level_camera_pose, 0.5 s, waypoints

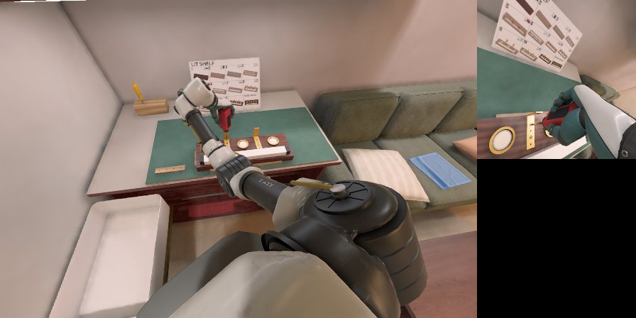R -75 510 615, 13 99 -5, 43 -1 90, 28, tips 14 25 123, 23 61 123, 3 75 125, -13 73 121, -29 70 109. Base. Head -38 52. Camera 711, 0 79 61, 100 0 0
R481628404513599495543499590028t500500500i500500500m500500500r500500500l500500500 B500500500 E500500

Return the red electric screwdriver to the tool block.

R481626402515599500515498599012t507539483i498486494m502484496r501493499l501497500
